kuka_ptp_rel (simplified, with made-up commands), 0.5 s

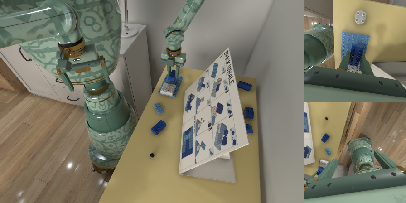R joints 93 5 -96 117 -126 102 -100, 283 35 273, 0 0 -100, 0 -100 0, 110. L joints -2 95 -74 132 27 -45 50, 93 402 65, 0 0 -100, 65 76 0, 30. Torso joints 399. Base. Camera 766 149 646, -66 13 -74, 26 96 -7

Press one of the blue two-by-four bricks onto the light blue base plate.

L: PTP_REL {A1 0.15, A2 -2.74, A3 0.09, A4 -1.19, A5 0.55, A6 -1.91, A7 3.78}
L: GRIP(20.6)
